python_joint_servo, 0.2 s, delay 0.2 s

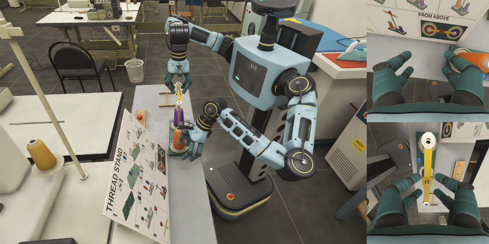R joints 113 26 -88 97 111 -100 92, 427 -55 292, 1 -1 -100, 94 -33 2, 26, tips 18 -21 131, 19 21 130, -19 20 131, -19 -20 130. L joints 52 46 -53 124 51 -92 140, 482 141 131, 44 -11 -89, -22 -97 1, 61, tips 19 39 131, 19 -39 131, -19 -39 131, -19 39 131. Torso joints 622. Base. Camera 725 631 754, -32 -68 -66, -91 42 1
right.servo_j([1.971, 0.454, -1.530, 1.687, 1.939, -1.738, 1.610])
right.gripper.move(0.026)
right.move_thumb(0.018, -0.021, 0.131)
right.move_index(0.019, 0.021, 0.130)
right.move_middle(-0.019, 0.020, 0.131)
right.move_ring(-0.019, -0.020, 0.130)
left.servo_j([0.906, 0.811, -0.933, 2.168, 0.890, -1.607, 2.436])
left.gripper.move(0.061)
left.move_thumb(0.019, 0.039, 0.131)
left.move_index(0.019, -0.039, 0.131)
left.move_middle(-0.019, -0.039, 0.131)
left.move_ring(-0.019, 0.039, 0.131)
torso.move(0.622)
base.move(0.000, 0.000, 0.000)

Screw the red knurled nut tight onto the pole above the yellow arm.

right.servo_j([1.939, 0.466, -1.545, 1.480, 1.868, -1.783, 1.389])
right.gripper.move(0.027)
right.move_thumb(0.018, -0.022, 0.132)
right.move_index(0.019, 0.022, 0.131)
right.move_middle(-0.019, 0.022, 0.132)
right.move_ring(-0.019, -0.022, 0.131)
left.servo_j([0.907, 0.810, -0.933, 2.166, 0.890, -1.607, 2.435])
left.gripper.move(0.062)
left.move_index(0.019, -0.040, 0.131)
left.move_middle(-0.019, -0.040, 0.131)
left.move_ring(-0.019, 0.038, 0.131)
